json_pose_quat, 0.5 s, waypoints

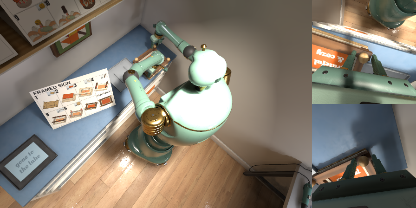R 613 -292 835, 0 -1 -100, -3 -100 1, 46. L 413 -112 832, -1 -1 -100, -29 96 -1, 46. Base. Camera -12 515 1986, 16 -40 -90, -58 -78 24
{"right": {"position": [0.613, -0.292, 0.835], "rotation": [0.005, 1.000, -0.016, 0.001], "gripper": 0.046}, "left": {"position": [0.413, -0.112, 0.832], "rotation": [0.004, 0.147, -0.989, 0.003], "gripper": 0.046}, "base": [0.000, 0.000, 0.000]}

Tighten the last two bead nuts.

{"right": {"position": [0.612, -0.292, 0.835], "rotation": [0.003, 0.860, 0.510, -0.001], "gripper": 0.045}, "left": {"position": [0.414, -0.112, 0.833], "rotation": [0.005, 0.644, -0.765, 0.001]}}
